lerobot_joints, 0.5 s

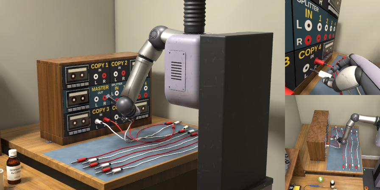R joints 104 3 20 91 61 74 24, 573 -184 875, 68 -15 -71, 0 -98 21, 2, tips 15 29 104, 14 50 105, 6 38 53, -9 36 47. Torso joints 819. Base. Camera -802 1023 1334, 71 -68 -19, -69 -72 0
{"j1.pos": 103.8, "j2.pos": 3.1, "j3.pos": 20.4, "j4.pos": 90.9, "j5.pos": 60.8, "j6.pos": 73.7, "j7.pos": 24.4, "grip.pos": 3, "thumb_x.pos": 14.5, "thumb_y.pos": 28.9, "thumb_z.pos": 104.2, "index_x.pos": 13.6, "index_y.pos": 50.4, "index_z.pos": 105.5, "middle_x.pos": 5.8, "middle_y.pos": 37.6, "middle_z.pos": 52.9, "ring_x.pos": -8.7, "ring_y.pos": 35.9, "ring_z.pos": 47.0, "t1.pos": 819.3, "forward.pos": 0.0, "left.pos": 0.0, "turn_left.pos": 0.0}

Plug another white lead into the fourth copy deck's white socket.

{"j1.pos": 102.2, "j2.pos": 2.9, "j3.pos": 19.7, "j4.pos": 85.5, "j5.pos": 58.7, "j6.pos": 70.4, "j7.pos": 21.5, "grip.pos": 0, "thumb_x.pos": 14.5, "thumb_y.pos": 38.1, "thumb_z.pos": 101.3, "index_x.pos": 14.6, "index_y.pos": 39.7, "index_z.pos": 101.7, "middle_x.pos": 5.8, "middle_y.pos": 37.7, "middle_z.pos": 52.4, "ring_x.pos": -8.7, "ring_y.pos": 35.7, "ring_z.pos": 47.3, "t1.pos": 819.3, "forward.pos": 0.1, "left.pos": 0.0, "turn_left.pos": 0.0}
